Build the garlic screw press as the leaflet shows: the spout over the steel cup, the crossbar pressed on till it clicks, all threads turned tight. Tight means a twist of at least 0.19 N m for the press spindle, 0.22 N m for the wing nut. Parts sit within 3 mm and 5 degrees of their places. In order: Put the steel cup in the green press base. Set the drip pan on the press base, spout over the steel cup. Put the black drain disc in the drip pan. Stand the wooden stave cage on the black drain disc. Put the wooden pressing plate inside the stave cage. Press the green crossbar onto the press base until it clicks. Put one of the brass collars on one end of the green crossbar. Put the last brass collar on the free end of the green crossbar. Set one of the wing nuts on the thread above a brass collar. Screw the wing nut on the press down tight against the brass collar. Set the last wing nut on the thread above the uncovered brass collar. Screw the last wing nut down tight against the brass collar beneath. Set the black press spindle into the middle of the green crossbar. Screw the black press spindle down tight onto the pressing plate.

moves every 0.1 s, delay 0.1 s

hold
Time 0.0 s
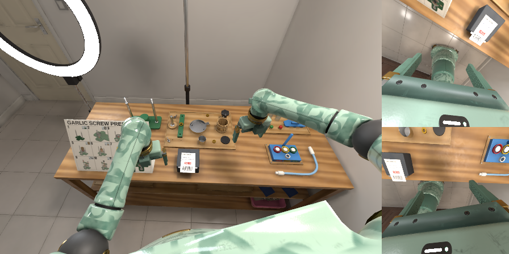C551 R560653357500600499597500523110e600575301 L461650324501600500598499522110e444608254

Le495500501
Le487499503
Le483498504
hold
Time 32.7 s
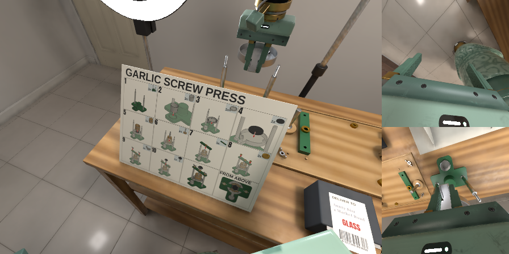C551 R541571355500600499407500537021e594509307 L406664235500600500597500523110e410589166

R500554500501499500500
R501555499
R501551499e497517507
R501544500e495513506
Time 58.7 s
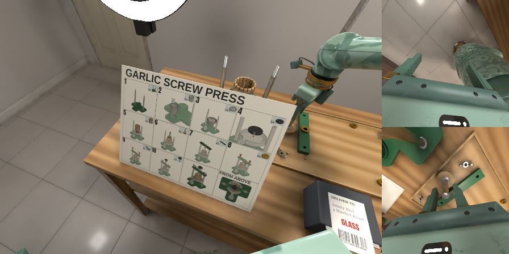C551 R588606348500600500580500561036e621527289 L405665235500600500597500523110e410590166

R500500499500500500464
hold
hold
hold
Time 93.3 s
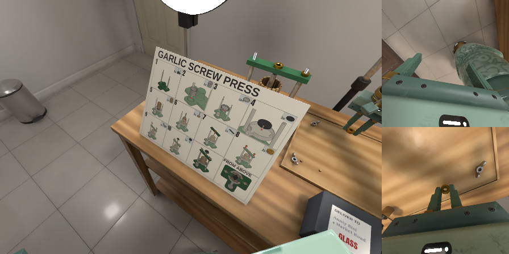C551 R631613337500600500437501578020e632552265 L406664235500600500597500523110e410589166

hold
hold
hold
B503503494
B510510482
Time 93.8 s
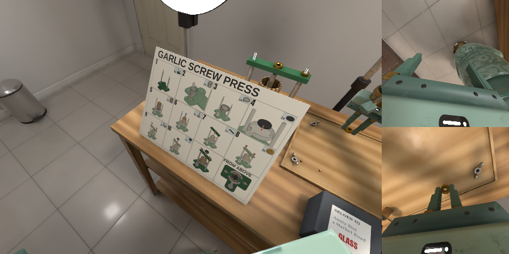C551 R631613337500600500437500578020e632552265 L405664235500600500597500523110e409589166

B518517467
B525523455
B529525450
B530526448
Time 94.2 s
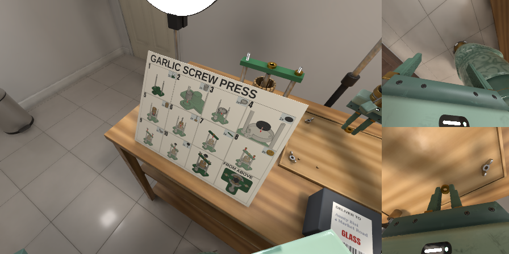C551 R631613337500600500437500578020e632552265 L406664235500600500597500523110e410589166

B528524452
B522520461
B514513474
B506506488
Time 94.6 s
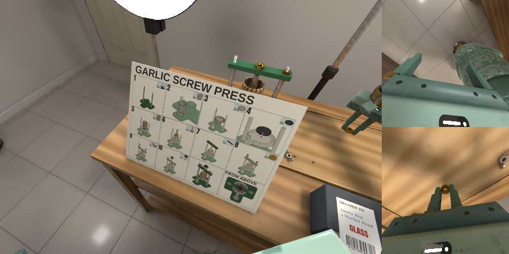C551 R632613337500600500437501578020e632552265 L406664235500600500597500523110e410589165

hold
hold
hold
hold
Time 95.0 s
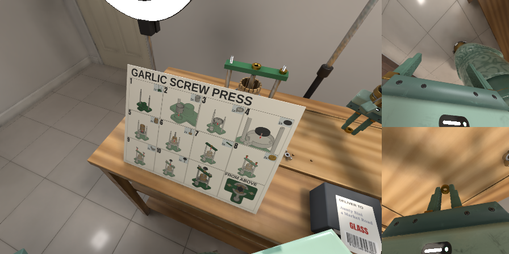C551 R631614337500600500437500578020e632552265 L405664235500600500597500523110e409589166

hold
hold
R490490504
R478479508
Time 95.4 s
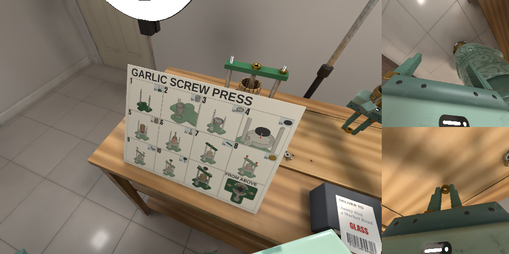C551 R630612338500600500437500578020e632551266 L405664235500600500597500523110e409589166

R469470511
R464466513
R462464514
R461464515
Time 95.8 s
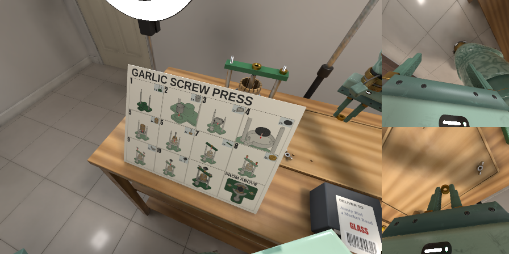C551 R615599343500600500437501577020e629551273 L405664235500600500597500523110e410589166

R461463516
R461462516500501500500
R461462516
R461463516e483481530
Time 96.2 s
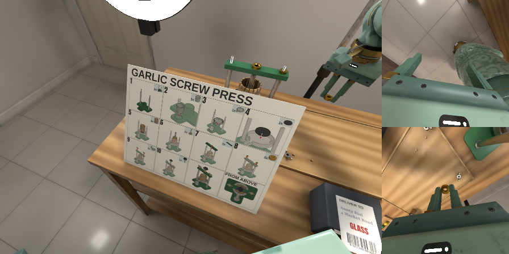C551 R596581351501600499437501578020e622551286 L406664235500600500597500523110e410589166

R461463516500500501500e484473527
R460462515e482469527
R459467516e479470526
R457472517e476472524
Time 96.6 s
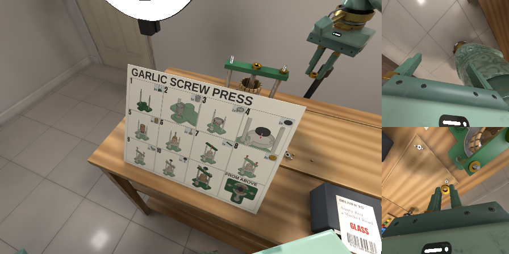C551 R582568357501600499437501578020e614539298 L406664235500600500597500523110e410589166

R454482518e472478524
R450491520
R449498521
R448499521
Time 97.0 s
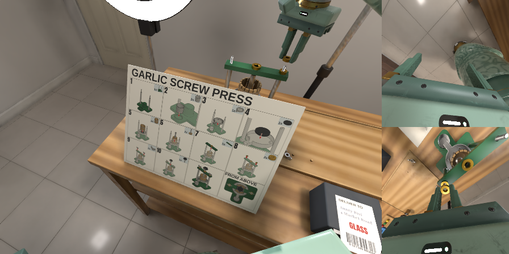C551 R558564366501600499437501578020e600533309 L406664235500600500597500523110e410589166

R449500520
R449500520
R454501518
R462501515
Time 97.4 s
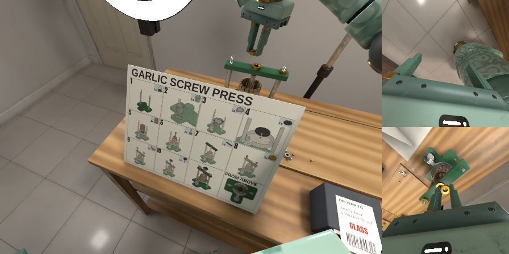C551 R540564374501600499437502578020e580531318 L406664235500600500597500523110e410589166

R471503512
R479504508
R489504504
hold
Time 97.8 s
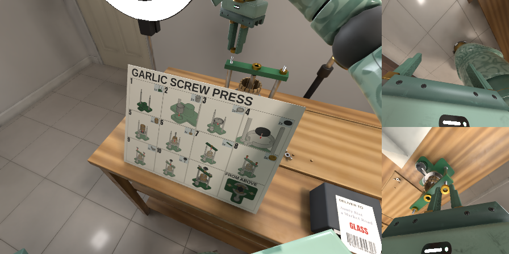C551 R531565377501600499437501578020e570531320 L406664235500600500597500523110e410589166

hold
hold
R502503499
R503505499
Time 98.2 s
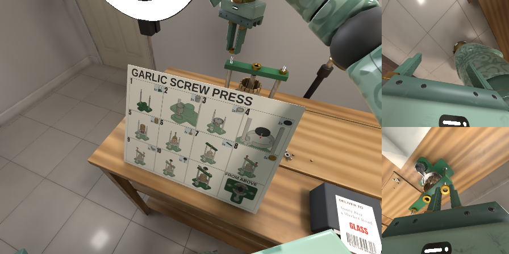C551 R531566377501600499437501578020e570532320 L406664235500600500597500523110e410589166

R503507499
R501507499
R500509499
R500510500
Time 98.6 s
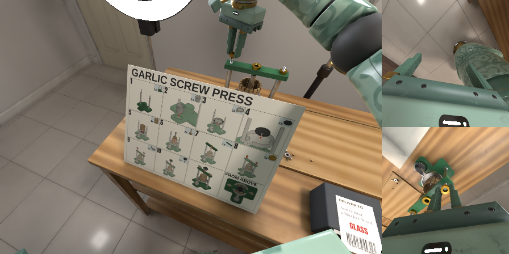C551 R531569377500600499437501578020e572534320 L406664235500600500597500523110e410589166

R501511500
R500510500
R500508499
R500506499
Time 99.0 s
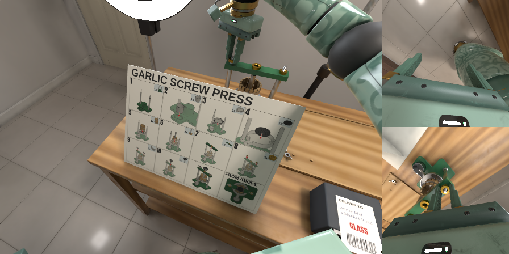C551 R531574377500600499437501578020e572537320 L406664235500600500597500523110e410589166

hold
hold
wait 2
R500500500500500500514
hold
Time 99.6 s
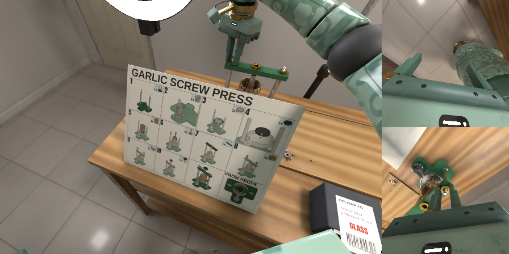C551 R532574377500600499437501578020e572537320 L406664235500600500597500523110e410589166

hold
hold
R501492499
R502480499
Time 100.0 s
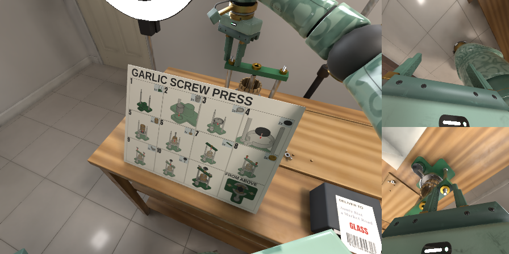C551 R532574377500600499437501578034e572537320 L406664235500600500597500523110e410589166

R508474498500501500500
R516478495500502500500
R530486493500503500500
R543493490500503500500
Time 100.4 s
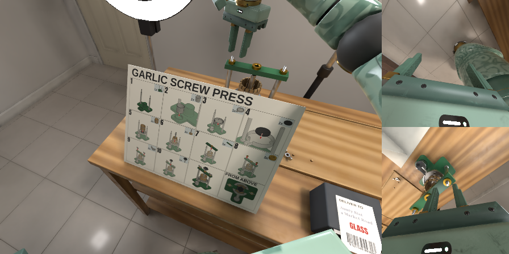C551 R538565376500600500439500579034e578531319 L406664235500600500597500523110e410589166

R551498488500504500500
R553500487500504500500
R553501487500504500500
R553501487499504500500
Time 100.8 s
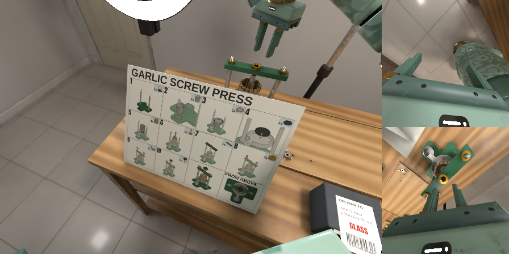C551 R557564371500600500443500582034e596533312 L406664235500600500597500523110e410589166

R550507488499504500500
R545517489500504500500
R537529491500503500500
R531539493500503500500
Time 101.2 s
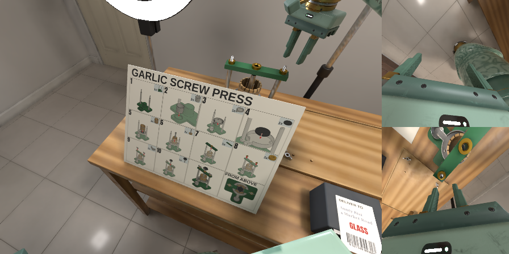C551 R577569367500600500448500585034e609537303 L405664235500600500597500523110e410589166

R526545494e516526485
R525548494500502499500
R524547494500502499500
R523547494500502500500
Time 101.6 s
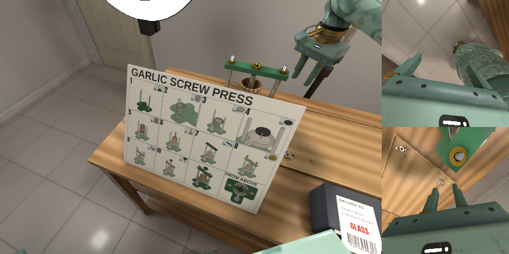C551 R589588364500600500451500587034e615547296 L406664235500600500597500523110e410589165

R522543494500502500500
R519539495
R515531497500501500500
R511522498
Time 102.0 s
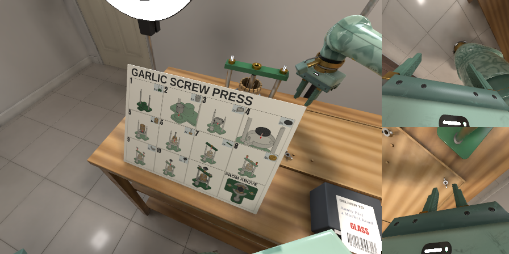C551 R598607361500600499453501588034e618552292 L406664235500600500597500523110e409589166

R508514498501501500500
hold
hold
hold
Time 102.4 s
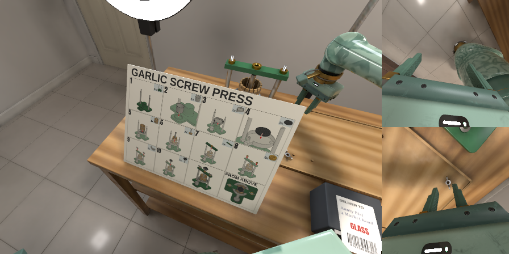C551 R600611361500600500453500588034e619553291 L406664235500600500597500523110e410589166

R500500500
R500502500500500500494
R499509503
R498517505
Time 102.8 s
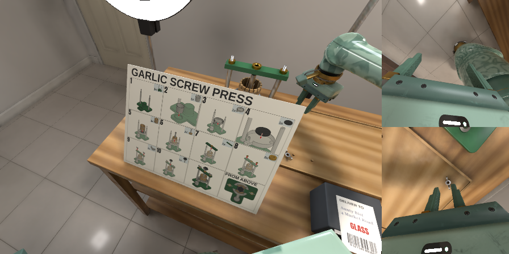C551 R600613362500600500453500588028e618554291 L406664235500600500597500523110e410589166

R498522505
R499523503
R500519501
R500513500
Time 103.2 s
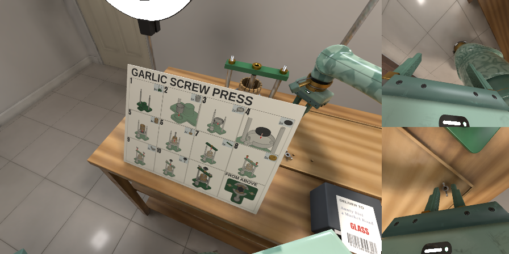C551 R600623363500600500453500589028e615558293 L406664235500600500597500523110e410589166

R500506499
hold
hold
hold
R500500500500500500472
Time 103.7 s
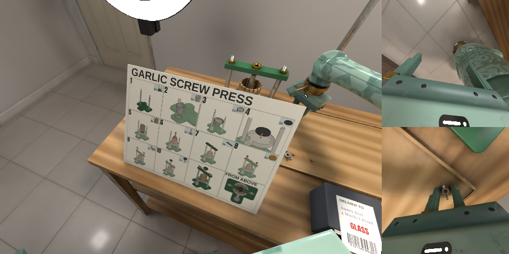C551 R599624363500600500453500588028e615558293 L406664235500600500597500523110e410589166

hold
hold
hold
R499492500
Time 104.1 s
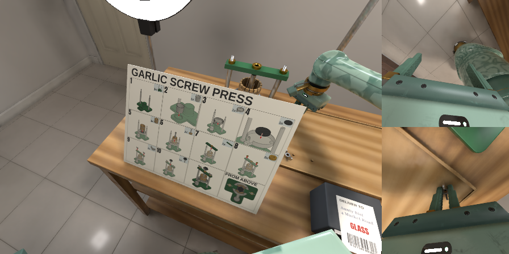C551 R599624363500600500453500588014e615558293 L406664235500600500597500523110e410589166

R498479500
R495464500
R490455499
R485451499
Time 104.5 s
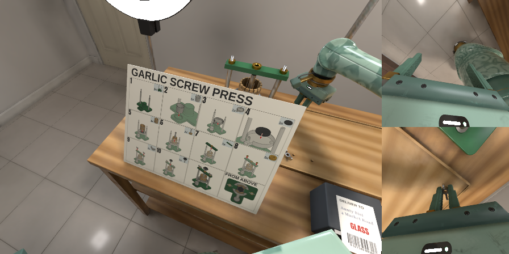C551 R597611363500600501453500588014e617554293 L406664235500600500597500523110e410589166

R482450499
R481450498
R480449499
R480450499
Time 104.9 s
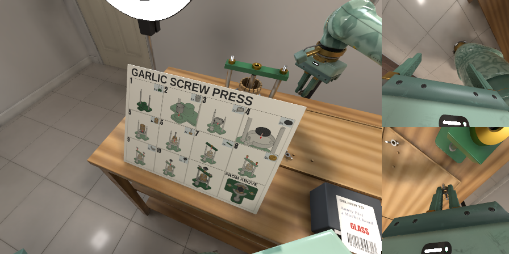C551 R588587363500600501453500588014e615547296 L406664235500600500597500523110e410589166

R480450499
R478452499
R476457499
R472467499
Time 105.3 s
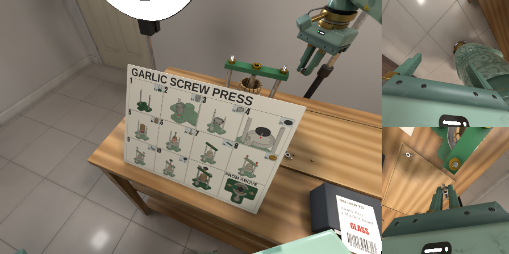C551 R579567363500600501453500588014e611538301 L406664235500600500597500523110e410589166

R468481499
R470493499
R476501499
R485504499
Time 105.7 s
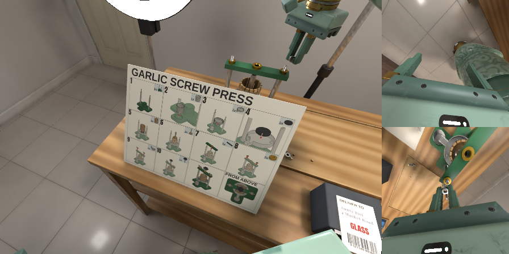C551 R568565362501600500453500588014e606534305 L406664235500600500597500523110e410589166

R493503499
hold
hold
hold
R503502502
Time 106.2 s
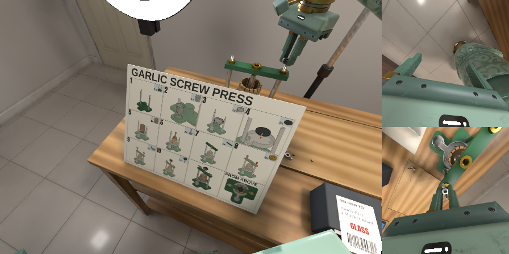C551 R566566362500600500453500588014e605534306 L406664235500600500597500523110e410589166

R505504503
R504506502
R502507500
R500509500
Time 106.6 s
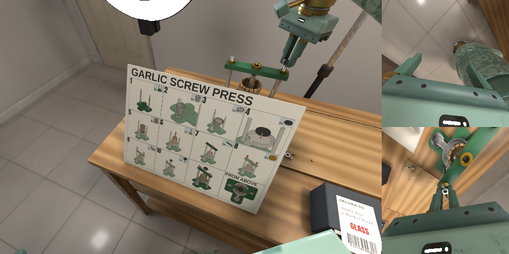C551 R568568363500600500453500588014e606536305 L406664235500600500597500523110e410589166

R500511500500503500500
R500508500500522500500
R499503499500543501500
R500502499500555501500
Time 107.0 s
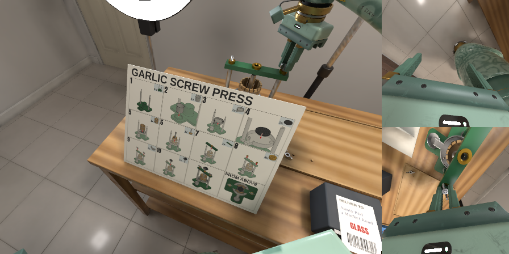C551 R568571363500600500493500600014e606536305 L406664235500600500597500523110e410589166

R500502499500558501500
R500502499500557501500
R500502499499556501500
R500502499499557500500
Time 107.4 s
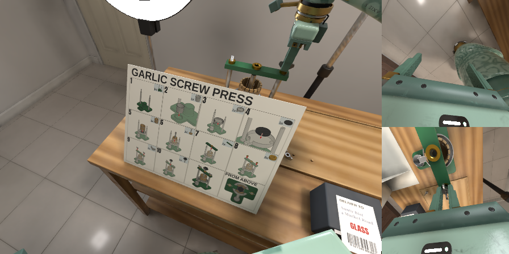C551 R568571363500600500560500580014e607531304 L406664235500600500597500523110e410589166

R500502499500558500500
R499503499500558500500
R500503499500553500500
R499503499500534501500
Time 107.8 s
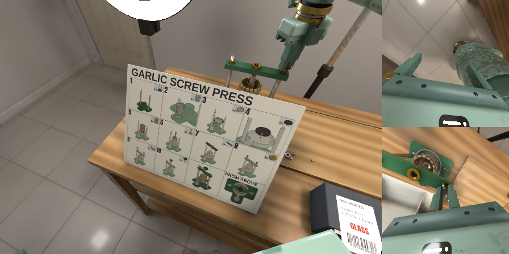C551 R568571363501600500599499512014e607527303 L406664235500600500597500523110e410589166

R499502499499513501500
hold
hold
R500502499500500500532
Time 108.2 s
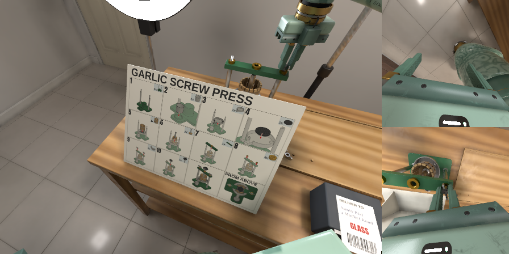C551 R568571363500600500600500500014e607527303 L406664235500600500597500523110e410589166

hold
hold
hold
R501500502500499500500
R507499512500492500500
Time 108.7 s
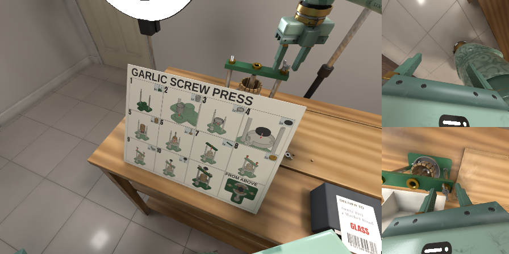C551 R568571363500600500600500501046e608527303 L406664235500600500597500523110e410589166

R514498522500485500500
R522498520500481500500
R525499510500481500500
R523499496501481500500
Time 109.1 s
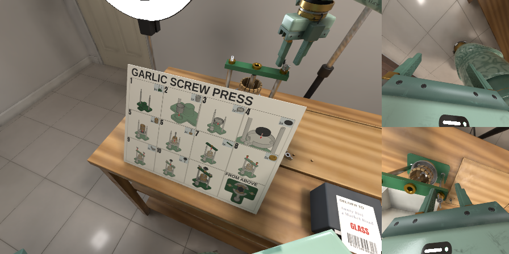C551 R576571370500600499597500525046e605529305 L406664235500600500597500523110e410589165

R516500485501481500500
R506500479500481499500
R496499477500480499500
R482499485500480500500
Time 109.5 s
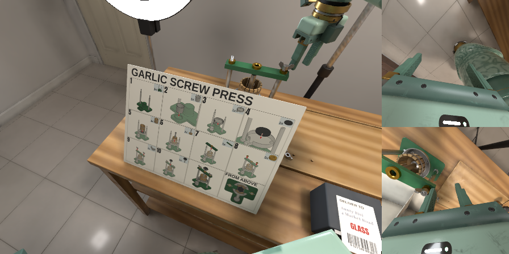C551 R579571364500600500588500548046e612530300 L405664235500600500597500523110e409589166

R473500495499480500500
R470500508499480500500
R474500519500481500500
R484499527500481500500
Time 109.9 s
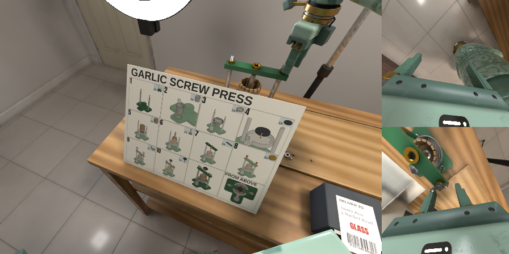C551 R569571364501600500570500572046e606531305 L406664235500600500597500523110e409589166

R495499530500481500500
R509500522500481500500
R520500512501481500500
R523500500501481500500
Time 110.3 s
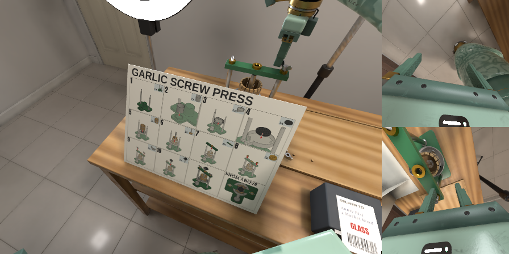C551 R569571374500600499547501588046e599532310 L406664235500600500597500523110e410589166

R521499490501481500500
R510499481500481500500
R498500476500480500500
R484500480500480500500
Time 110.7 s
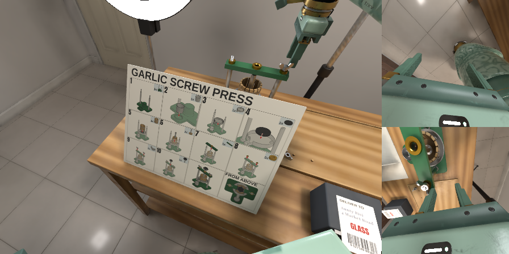C551 R575571370500600500521500598046e606534305 L405664235500600500597500523110e409589165

R475499488500481500500
R469499497499481500500
R468500504499480500500
R477500515500480500500
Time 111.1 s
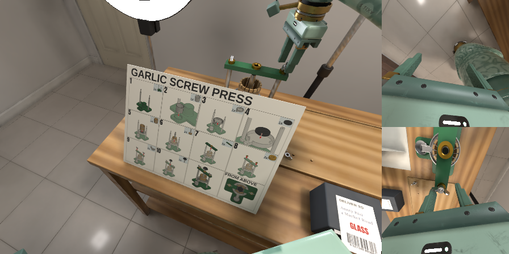C551 R565571366500600500492500600046e602535308 L405664235500600500597500523110e409589166

R490499522500481500500
R504499522500482500500
R514500516500481500500
R521500505501481500500
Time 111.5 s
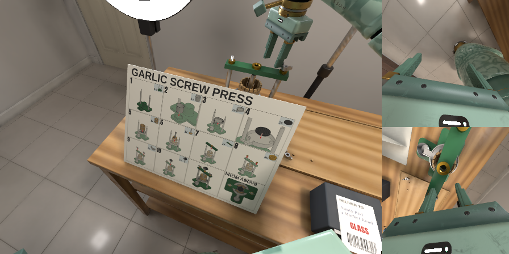C551 R562571374500600499464501593046e595536312 L406664235500600500597500523110e410589166

R523499495501481500500
R515499482500481500500
R504500472500480500500
R492500470500480500500
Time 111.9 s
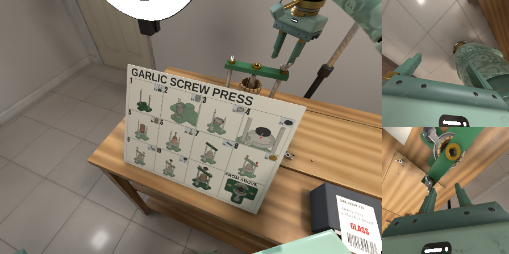C551 R569571370501600500440501580046e602538308 L406664235500600500597500523110e410589165

R482500475500481500500
R473500485499481500500
R470499495499481500500
R476499509499481500500
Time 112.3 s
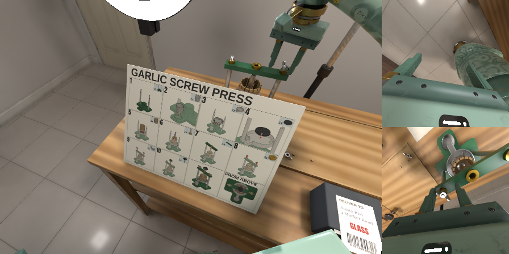C551 R561571362501600500419500559046e602539308 L405664235500600500597500523110e409589166

R487499519500481500500e480499512
R499500522500481500500
R509499518500481500500
R520500509500481500500e504501497
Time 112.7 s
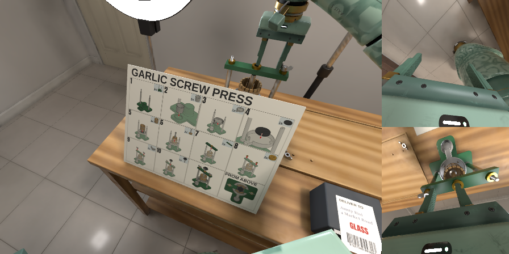C551 R558571370501600499405501531046e595540312 L406664235500600500597500523110e410589166

R525500499501480501500e516500491
R521499485501480500500e523501486
R514500476501482499500e525499484
R510500481500489500500e519497487
